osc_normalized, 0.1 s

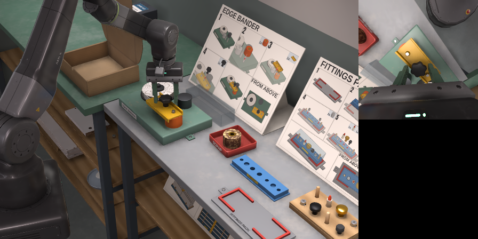R 537 289 104, 0 0 -100, -95 32 0, 52. Base. Camera 150 -1275 1095, 22 80 -55, 96 -28 -2

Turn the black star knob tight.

[0.000, 0.000, 0.000, 0.000, 0.000, 0.319, 0.05, 0.000, 0.000, 0.000]
